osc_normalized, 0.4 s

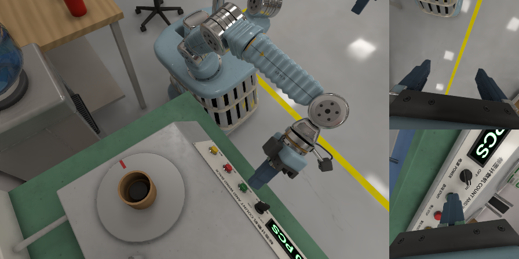R 583 -473 823, 0 -73 -68, 63 -53 57, 0. L 424 203 893, 0 0 -100, 0 100 0, 94. Camera 593 -679 1390, -34 30 -89, 66 75 0

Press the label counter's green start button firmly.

[-0.033, -0.088, -0.089, 0.000, 0.000, 0.000, 1.00, 0.001, 0.001, -0.001, 0.000, 0.000, 0.000, -1.00]
